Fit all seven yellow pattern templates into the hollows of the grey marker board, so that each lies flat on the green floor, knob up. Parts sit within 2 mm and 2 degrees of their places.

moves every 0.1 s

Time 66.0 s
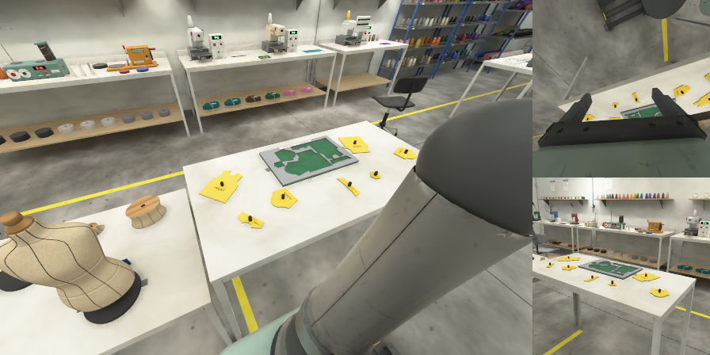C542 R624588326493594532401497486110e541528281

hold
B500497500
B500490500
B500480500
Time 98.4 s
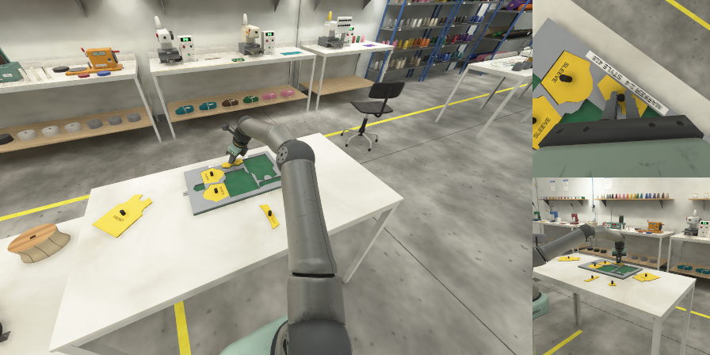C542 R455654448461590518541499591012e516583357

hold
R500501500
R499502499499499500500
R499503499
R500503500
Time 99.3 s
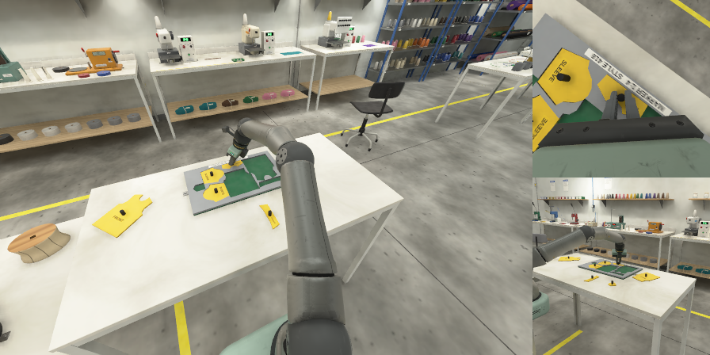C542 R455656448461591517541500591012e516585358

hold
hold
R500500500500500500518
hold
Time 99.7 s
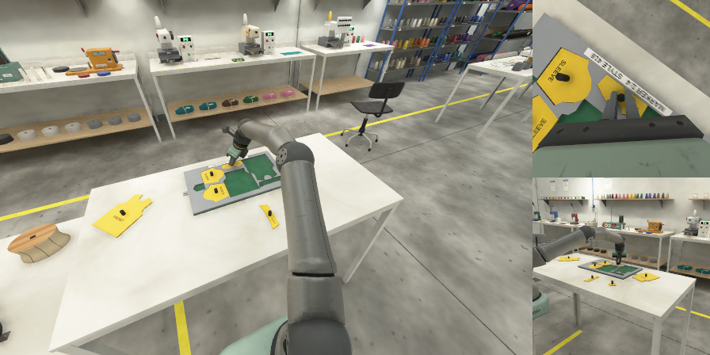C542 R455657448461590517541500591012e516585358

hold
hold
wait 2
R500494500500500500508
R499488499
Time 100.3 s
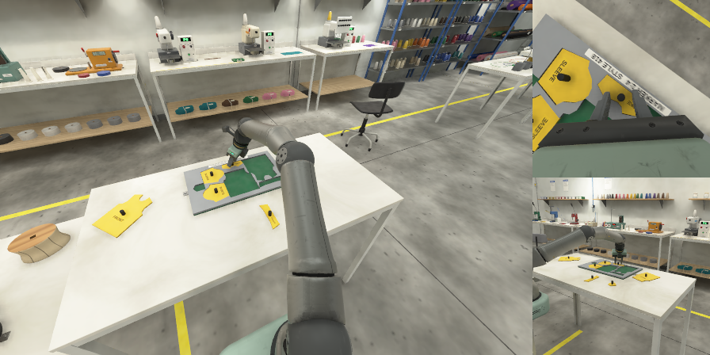C542 R455655448461590517541500591038e516584358

R496481497
R492477494
R483480486500499501500
R474485479500498501500
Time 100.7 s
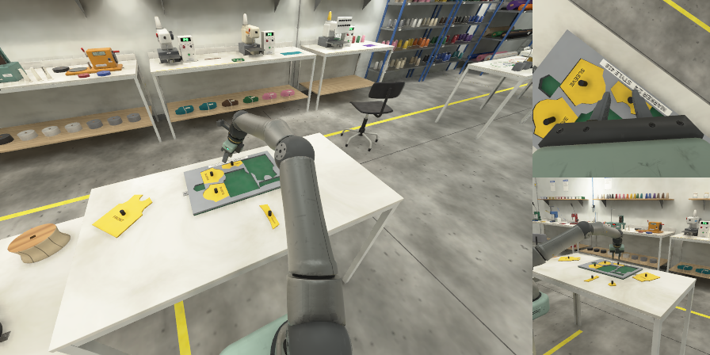C542 R449646444460590517540500592038e515579355

R467492473500498500500
R462497469500497500500
R460500467500497500500
R459500467500497501500
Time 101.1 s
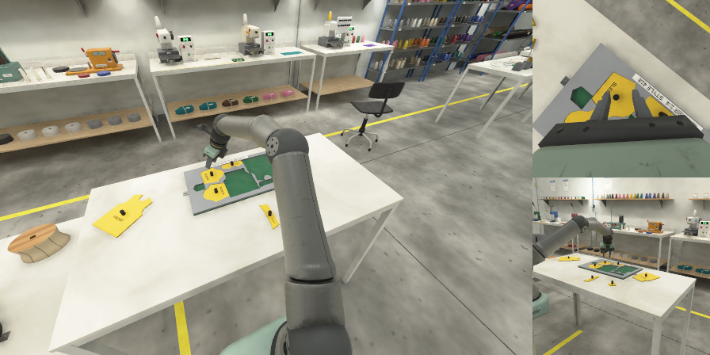C542 R433645430459590515536500593038e509571351

R459500467500497501500
R460500468500497500500
R459500467500497500500
R459499467500497501500
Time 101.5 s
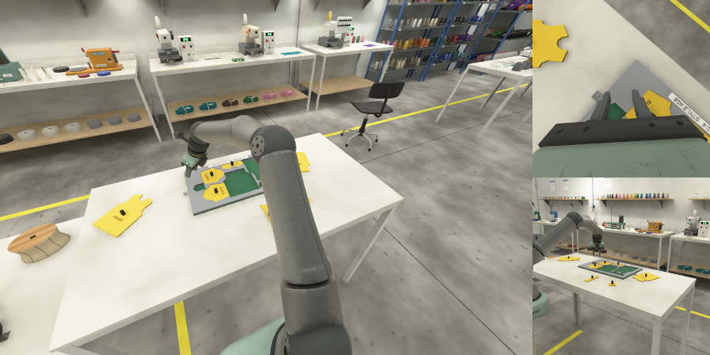C542 R414645416458590514532500595038e501567346

R459500467500497501500
R460500467500497500500
R459500467500497500500
R460500467500497501500
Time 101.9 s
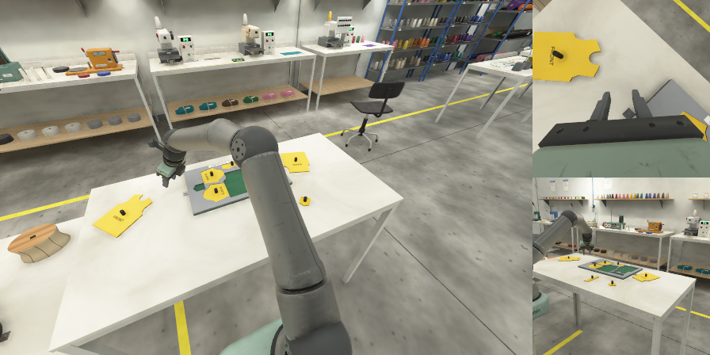C542 R396645401457589512527500596038e491565342

R460500468500497501500
R459499467500497500500e477503491
R459500467500497500500
R460501468500497501500
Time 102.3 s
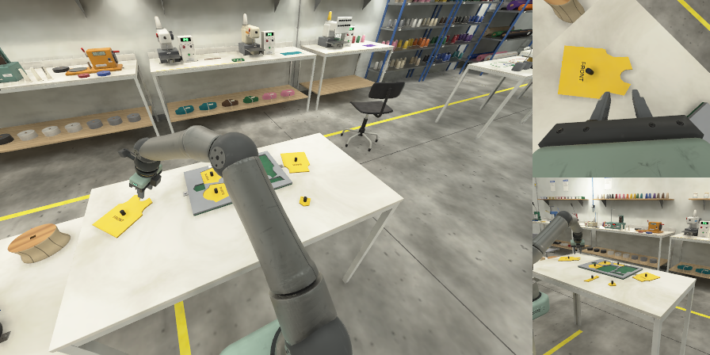C542 R381645388456589510524500597038e480566337

R461503469
R463506471501498501500
R471510476
R480511484500498500500
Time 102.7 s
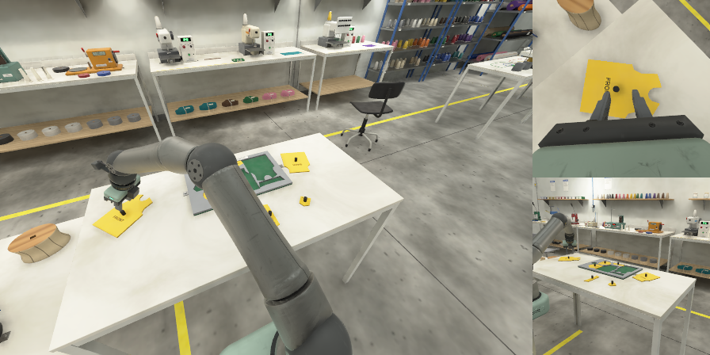C542 R364648375455589509520500598038e470569333

R489510491
R495508496
R499504499
hold
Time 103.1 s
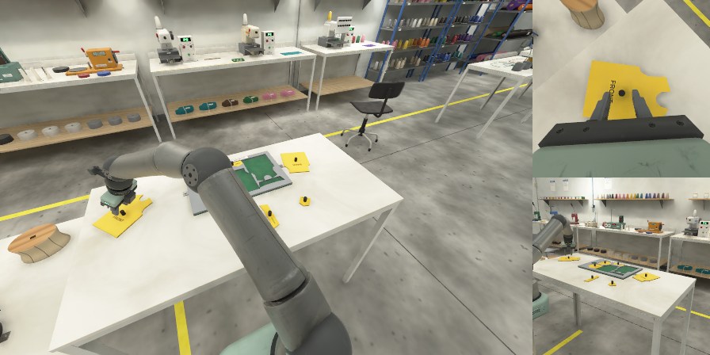C542 R362651374455589509519500598038e467572332

hold
hold
R498505501
R496511501
R495515501
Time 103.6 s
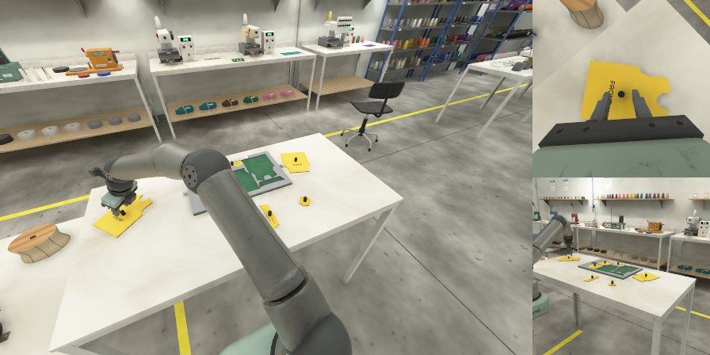C542 R361653374455589509519500598038e466573333

R496514500
R498509500
R500505500
hold
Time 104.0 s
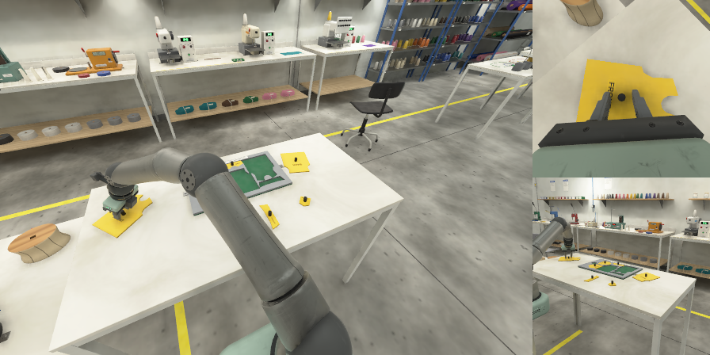C542 R360658374455589509519500598038e464576333

hold
R500500501500500500461
hold
R500500500
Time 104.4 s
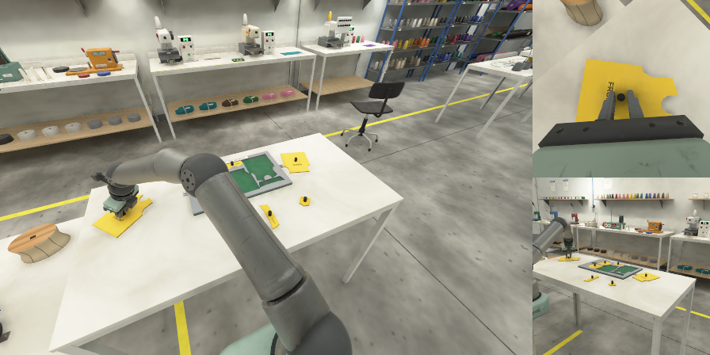C542 R360658374455589509519500598013e464576333

hold
hold
hold
R500492500
R500484500
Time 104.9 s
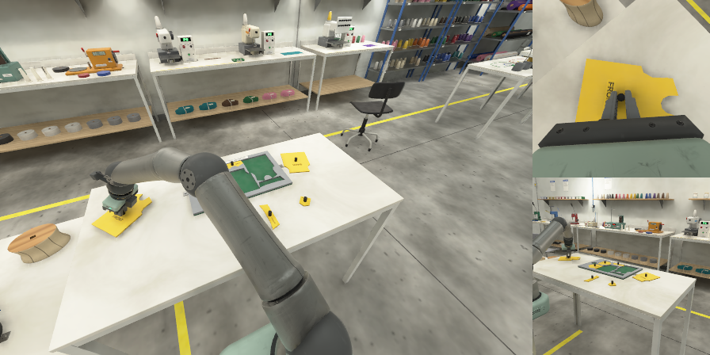C542 R360656374455589509519500598013e465576333

R501476500500501501500
R503472502500502501500
R509473505500505500500
R516480509500508500500
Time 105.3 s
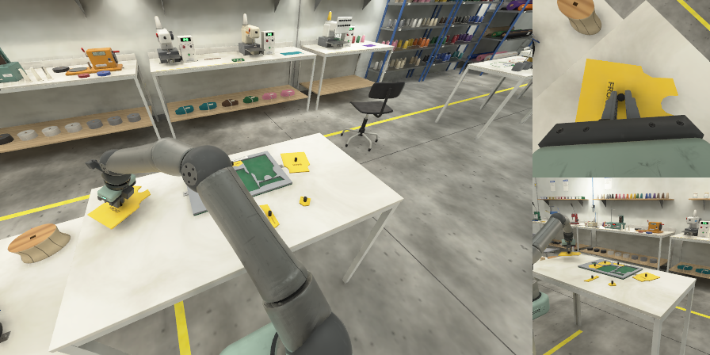C542 R363645376455589511525500597013e467570331

R524490514500512500500
R531497518500516500500
R534499519500517500500
R536499520500518499500
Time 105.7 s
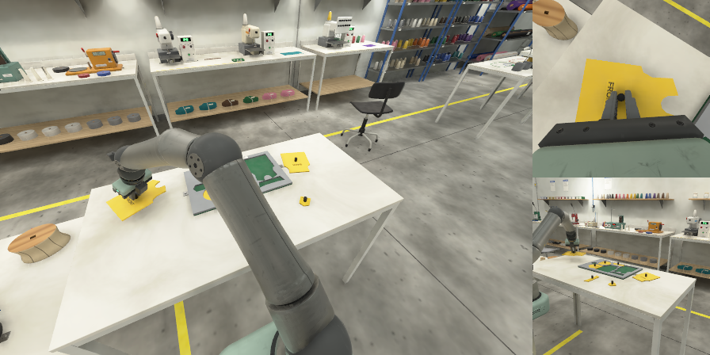C542 R377643383459589522547500588013e473561328

R537500521500518499500
R536500520500518500500
R536499520500519500500
R536499520500518499500
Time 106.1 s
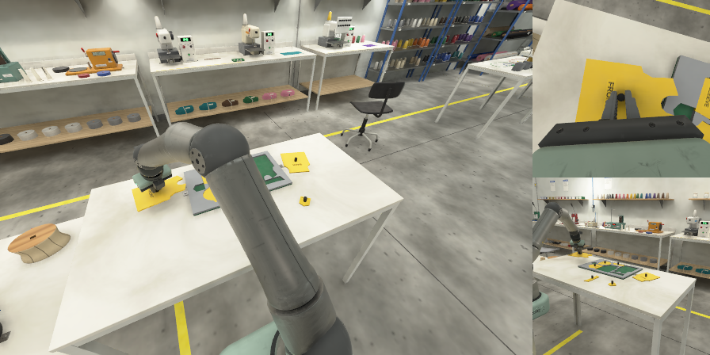C542 R393643392467589532570500571013e477554324

R535500520500518500500
R536500520500518500500
R536499520500518499500e505494495
R536499520500518499500e504496497
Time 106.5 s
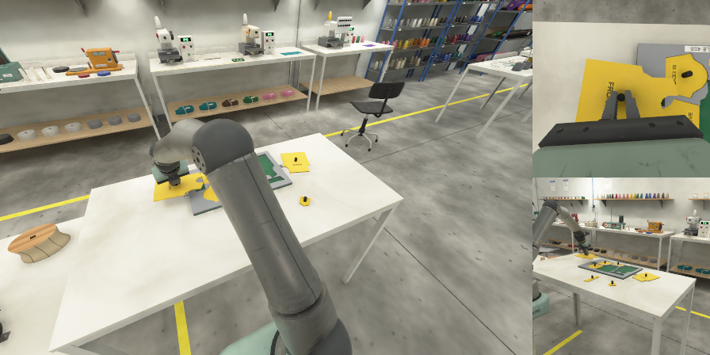C542 R409643401477589540587500550013e479551321

R536500521500519500500
R535500520501519500500
R536500520500518500500
R537499520500518500500
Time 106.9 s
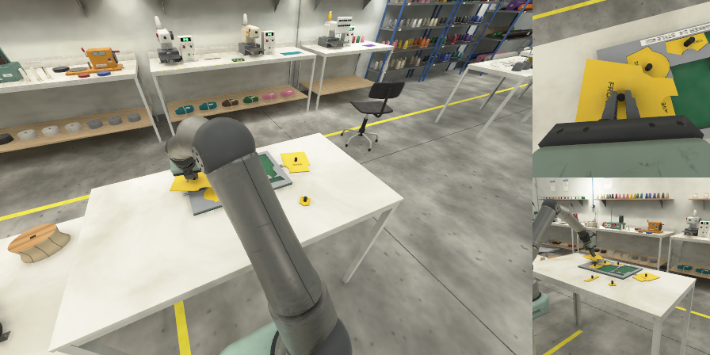C542 R425643410489589545597501523013e480550320

R537499520500518499500
R535500519500518499500
R535500520500518500500
R536500520501519500500
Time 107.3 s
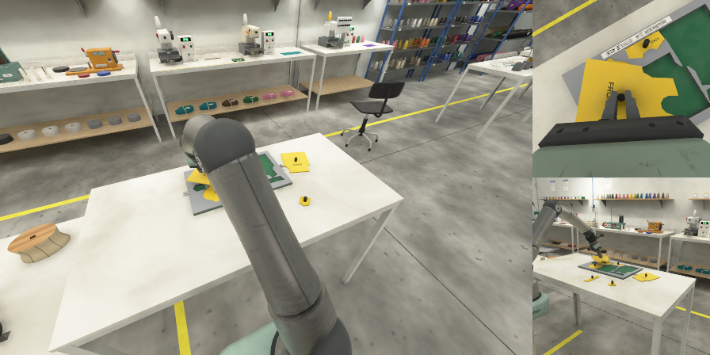C542 R439643418500589546600500499013e480551321

R536500520500519500500
R535499520500518500500
R537499520500518500500
R536500519500518500500
